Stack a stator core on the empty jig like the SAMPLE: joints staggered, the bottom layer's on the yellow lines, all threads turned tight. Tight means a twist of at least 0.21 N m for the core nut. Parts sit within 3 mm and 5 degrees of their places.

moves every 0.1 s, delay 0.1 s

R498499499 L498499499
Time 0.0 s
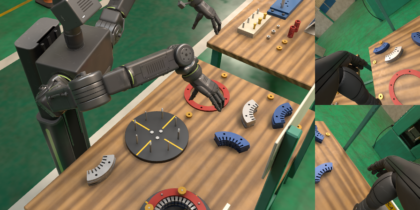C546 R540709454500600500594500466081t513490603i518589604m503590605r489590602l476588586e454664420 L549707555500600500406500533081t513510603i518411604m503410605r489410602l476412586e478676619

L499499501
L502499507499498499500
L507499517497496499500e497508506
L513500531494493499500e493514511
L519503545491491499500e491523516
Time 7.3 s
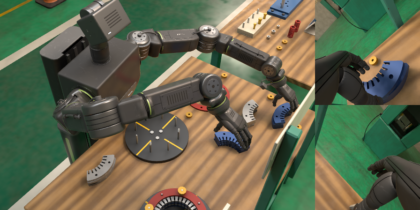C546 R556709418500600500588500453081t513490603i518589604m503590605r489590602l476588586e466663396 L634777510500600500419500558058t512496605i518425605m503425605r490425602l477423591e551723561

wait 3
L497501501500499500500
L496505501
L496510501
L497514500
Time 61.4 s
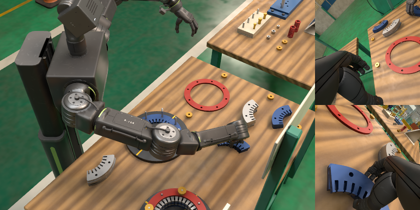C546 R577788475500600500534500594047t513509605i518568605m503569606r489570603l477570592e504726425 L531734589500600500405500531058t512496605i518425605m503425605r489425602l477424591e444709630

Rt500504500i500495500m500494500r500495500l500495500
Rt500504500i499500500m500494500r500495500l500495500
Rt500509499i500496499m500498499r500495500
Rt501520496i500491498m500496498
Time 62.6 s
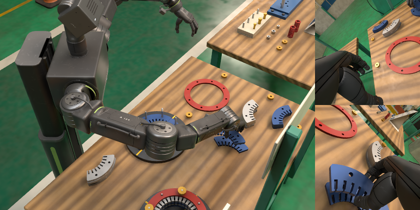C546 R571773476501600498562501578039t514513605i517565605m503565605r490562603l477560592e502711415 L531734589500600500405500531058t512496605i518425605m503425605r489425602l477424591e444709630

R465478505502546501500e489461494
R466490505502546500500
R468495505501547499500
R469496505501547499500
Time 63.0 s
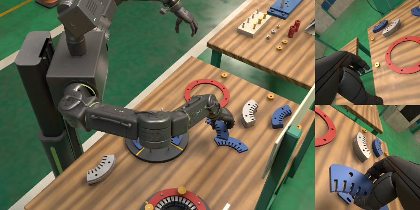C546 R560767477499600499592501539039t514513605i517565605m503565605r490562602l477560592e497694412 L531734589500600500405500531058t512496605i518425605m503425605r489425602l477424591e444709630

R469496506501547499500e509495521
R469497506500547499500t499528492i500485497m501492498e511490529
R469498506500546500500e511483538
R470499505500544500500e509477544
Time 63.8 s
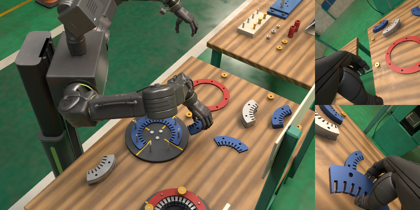C546 R543766481501600501588499452039t513513604i517565605m503565605r490563603l477560592e501684429 L531734589500600500405500531058t512496605i518425605m503425605r489425602l477424591e444709630

hold
hold
hold
hold
hold
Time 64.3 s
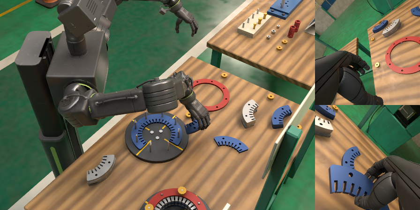C546 R541766481501600500581500442039t513513604i517565605m503565605r490563603l477560592e501682433 L531734589500600500405500531058t512496605i518425605m503425605r489425602l477424591e444709630

B499503494
B498509484
B496517471
B495523460
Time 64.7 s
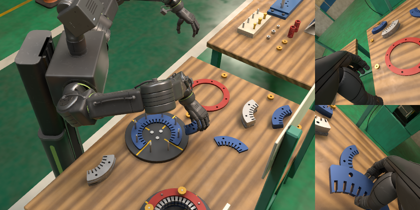C546 R540766479500600500580500440039t513513604i517565605m503565605r490563603l477560592e500682433 L533734587500600500406500534058t512496605i518425605m503425605r489425602l477424591e446709631

B494529450
B494534441
B493539433
B493542427
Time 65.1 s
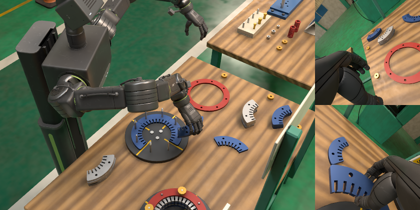C546 R534766475500600500571500430039t513513604i517565605m503565605r490563603l477560592e488682434 L541734583500600500411500546058t512496605i518425605m503425605r489425602l477424591e462709637

R499498500 B492545422
B492546420
B492547419
B493546420
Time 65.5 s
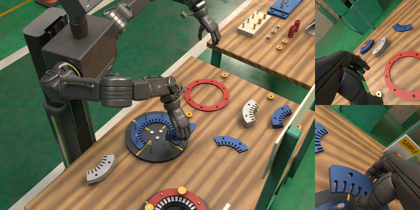C546 R522766467500600500552500414039t513513604i517565605m503565605r490563603l477560592e469682438 L556734570500600500425500567058t512496605i518425605m503425605r489425602l477424591e489709642

B493544422
B493541427
B493538434
B493534442
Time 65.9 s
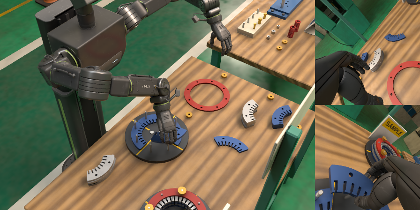C546 R511766463500600500534500406039t513513604i517565605m503565605r490563603l477560592e451682446 L565734557500600500440500580058t512496605i518425605m503425605r489425602l477424591e517708640

B494528451
B495522461
B497515473
B498509485
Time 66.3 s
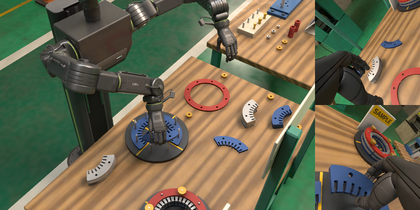C546 R503766462500600500520500402039t513513604i517565605m503565605r490563603l477560592e441682454 L569734547500600500452500588058t512496605i518425605m503425605r489425602l477424591e534708636

hold
hold
hold
hold
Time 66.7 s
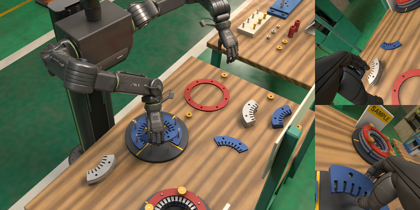C546 R501766462501600500517500401039t513513604i517565605m503565605r490563603l477560592e439682456 L570734545500600500455500589058t512496605i518425605m503425605r489425602l477424591e538708635

hold
hold
R499500501
R498501501500501500500e505499504
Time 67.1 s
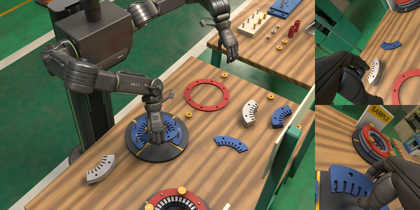C546 R501766462500600500517500401039t513513604i517565605m503565605r490563603l477560592e439682456 L570734545500600500455500589058t512496605i518425605m503425605r489425602l477424591e537709635

R498503502e506498505
R499503502e506499505
R499504502500501500500e505501503
R499504502t501527492i500485497r499495499
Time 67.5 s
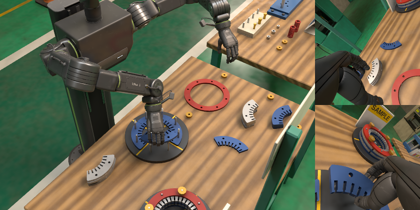C546 R501768462500600500516500401039t513513604i517565605m503565605r490563603l477560592e441681457 L570734545500600500455500589058t512496605i518425605m503425605r489425602l477424591e537709635

R499504502
R498505501
R498505501
R498506500
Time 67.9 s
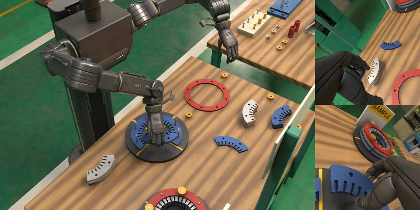C546 R501769463500600500515500401039t513513604i518565605m503565605r488563603l477560592e442682457 L570734545500600500455500589058t512496605i518425605m503425605r489425602l477424591e538709635

R499506500
R499506500
R499506500
R498506500
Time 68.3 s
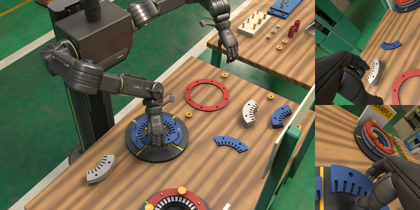C546 R501772463500600500515500401039t513513604i518565605m503565605r488563603l477560592e443684457 L570734545500600500455500589058t512496605i518425605m503425605r489425602l477424591e537709635

R498505500
R498505500
R499505500
R499506500
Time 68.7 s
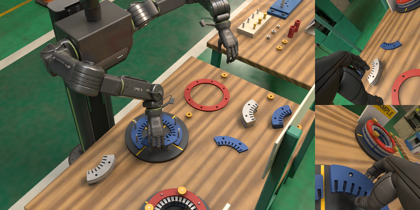C546 R501775463500600500515500401039t513513604i518565605m503565605r488563603l477560592e443686457 L570734545500600500455500589058t512496605i518425605m503425605r489425602l477424591e537709635

R499506500
R499506500
R499506501
R499506501
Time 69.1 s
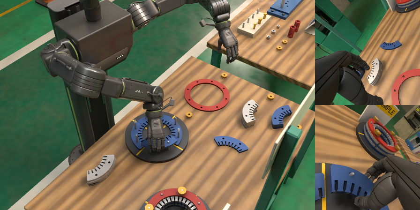C546 R501777463500600500515500401039t513513604i518565605m503565605r488562602l477560592e444687457 L570734545500600500455500589058t512496605i518425605m503425605r489425602l477424591e537709635

R499506501
R499506500
R499506500
R499506500
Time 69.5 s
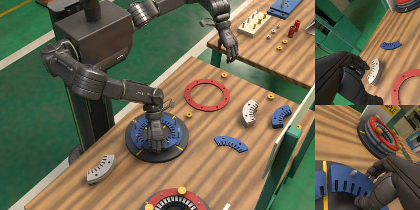C546 R501780463500600500515500401039t513513604i518565605m503565605r488562602l477560592e445689457 L570734545500600500455500589058t512496605i518425605m503425605r489425602l477424591e538709635

R499506500e504503502
R499506500
R499506500
R499506500
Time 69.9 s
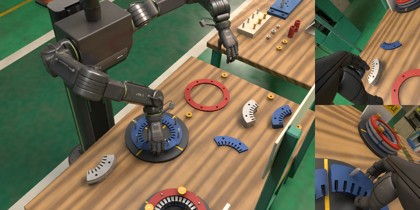C546 R501782463500600500515500401039t513513604i518565605m503565605r488562602l477560592e446690457 L570734545500600500455500589058t512496605i518425605m503425605r489425602l477424591e538709635

R499506500
R499506500
R499506500
R499505500500500499500
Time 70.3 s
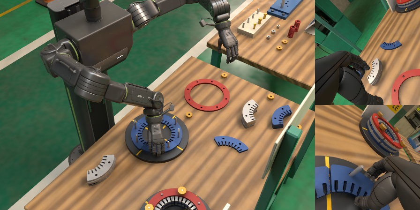C546 R501784463500600500515500401039t513513604i518565605m503565605r488562602l477560592e447692457 L570734545500600500455500589058t512496605i518425605m503425605r489425602l477424591e538709635

R499504500
hold
Rt500527493r502495499
hold
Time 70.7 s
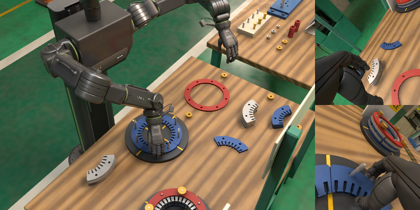C546 R501786463501600500515500401039t513513604i518565605m503565605r488562602l477560592e447693457 L570734545500600500455500589058t512496605i518425605m503425605r489425602l477424591e538709635

hold
R499499500t500516497i500492499m500496499r500497499 L503506495500497500500
Rt500502500i500499500m500499500r499500500 L509514489500492500500
Rt500499500i500501500m500501500r499501500l500501500 L520528477500484500500
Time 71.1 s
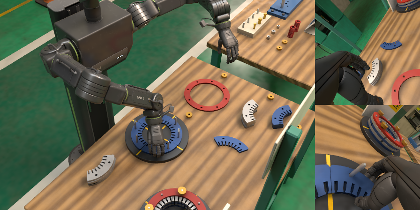C546 R501786463501600500515500401040t512513604i518565605m503565605r489563602l477560592e447694457 L571735544500600500453500588058t512496605i518425605m503425605r489425602l477424591e538708635

R499498500t500499500i500502500m500502500r500501500l500502500 L530540465500476500500
R499492500t500499500i500502500m500502500r500502500l500503500 L540549454500469499500e529479445
R498484500t501498500i500503500m500503500r500503500l500504500 L546554446500465499500e532483430
R498470500t501492500i500507500m500507500r500509500l500511500 L547556443499463499500
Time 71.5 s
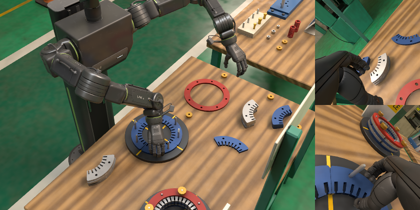C546 R502785463501600500515500401045t512510604i518567605m503567606r488565602l477563592e447693457 L581748534499600501432499573058t512496605i518425605m503425605r489425602l477424591e543702626

R498458500t500495500i500505500m500505500r501508500l500511500e487471502 L545557444499464499500
R497448500i500502500 L538556453499469498500
R494444498500499500500t500501500e479459506 L529553464499476498500
R486442492500495500500e467454504 L517544478499485498500
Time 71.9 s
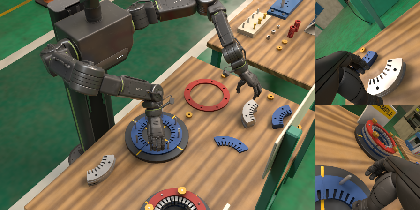C546 R501772462501600500515500401055t513505605i518572605m503573606r489573602l477574592e443685457 L596766517499600501409498542058t512496605i518425605m503425605r489425602l477424591e552701599

R474441484500489501500e451455498 L508532489
R459441473500483501500e424466485 L502518496
R446441464500477501500
R438443457500474500500e383498476
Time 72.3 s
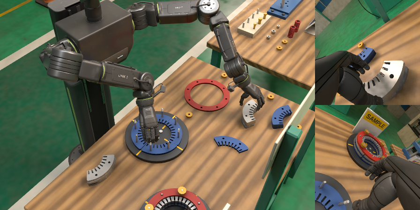C546 R493753457501600500528500404054t513506605i518572605m503573606r489573602l477574592e429671457 L599777513500600500406499534058t512496605i518425605m503425605r489425602l477424591e553705588

R434447455500472500500e376522478
R433458455500471500500e379546483
R433470455500471501500e389565491 L499500501
R432484454499471501500e403577501
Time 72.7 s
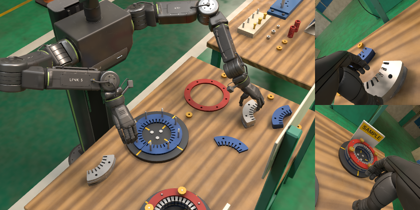C546 R472737442501600501556500417054t513506605i518572605m503573606r489573602l477574592e389674449 L599777512500600500406500534058t512496605i518425605m503425605r489425602l477424591e553706588

R432493454499471501500
R436498456499473501500
R442500460499475500500
R455500469499481500500
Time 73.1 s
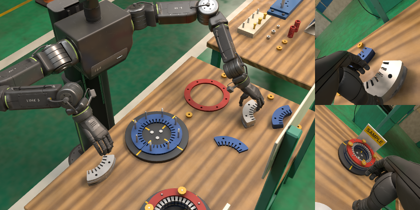C546 R454734429501600501577500436054t513506605i518572605m503573606r489573602l477574592e360698451 L599777512500600500406500534058t512496605i518425605m503425605r489425602l477424591e553706588

R468500479499486500500
R482500489499492501500
hold
hold
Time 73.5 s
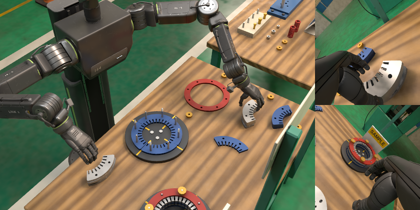C546 R441734421501600500587499451054t513506605i518572605m503573606r489573602l477574592e352708456 L599777512500600500406500534058t512496605i518425605m503425605r489425602l477424591e553706588

hold
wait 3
R500499502 L500499501
R501499502 L501500502
hold
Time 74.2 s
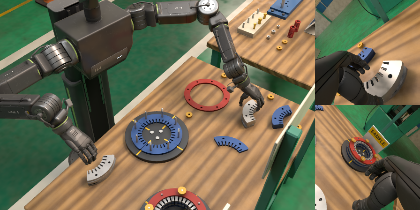C546 R441734421500600500588500452054t513506605i518572605m503573606r489573602l477574592e352709456 L599777512500600500406500534058t512496605i518425605m503425605r489425602l477424591e553706588

hold
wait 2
L497501501500499500500
L496505501
L496510501
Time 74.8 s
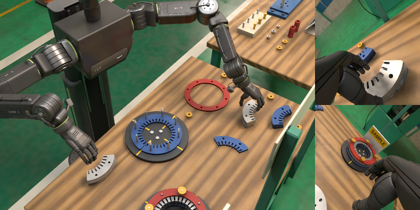C546 R441734421500600500588500452054t513506605i518572605m503573606r489573602l477574592e352708456 L599777513500600500406500533058t512496605i518425605m503425605r489425602l477424591e553706588

L497515501
L498514501
L499512501
hold
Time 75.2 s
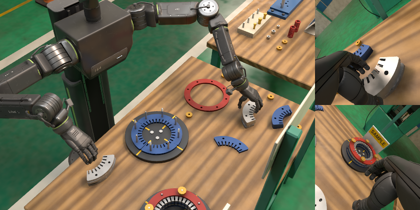C546 R441734421500600500588500452054t513506605i518572605m503573606r489573602l477574592e352708456 L598780513500600500406500533058t512496605i518425605m503425605r489425602l477424591e553708587

hold
hold
hold
Lt500495500i500505500m500505501r500506500l500505500
Ll500505500
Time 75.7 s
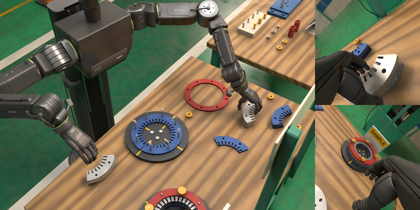C546 R441734421500600500588500452054t513506605i518572605m503573606r489573602l477574592e352708456 L598783513500600500406500533058t512496605i518425605m503425605r489425602l477424591e554709587

Li500505500m500505500r500506500l500504500
Lt500496500i500505500m500505500r500499500l500500499
Lt500496500i500505500m500505500l500498498
Lt500496500i500505500m500505500l499497498
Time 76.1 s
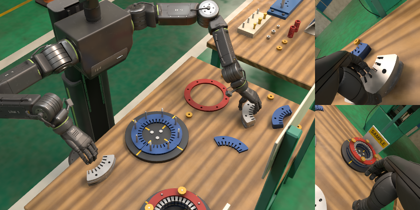C546 R441734421500600500588500452054t513506605i518572605m503573606r489573602l477574592e352708456 L598783513500600500406500533047t513491605i518432605m503431605r489430602l478432593e554709587

Lt500499500i500501500m500501500r500500501l499499498
Lt501489499i500505499m500502499r500502500l499505499
Lt501479496i499510498m500505498r500503500l500507500
Lt502472493i499514497m500507498r500504500
